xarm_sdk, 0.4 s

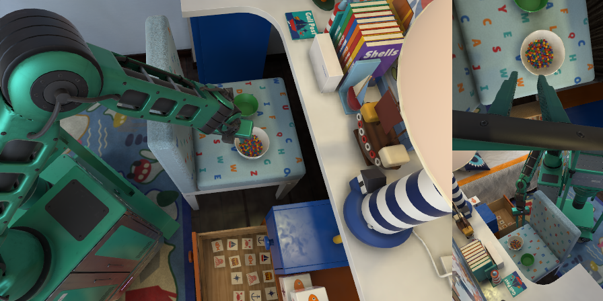R 429 587 670, -3 26 -97, 90 43 9, 36. Camera 668 239 1544, -25 31 -92, 79 62 -1
arm.set_servo_cartesian([428.9, 587.0, 670.1, 174.9, -14.0, 116.8])
arm.set_gripper_position(239)

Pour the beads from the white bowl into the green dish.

arm.set_servo_cartesian([419.4, 593.6, 605.0, 168.8, -14.7, 143.1])
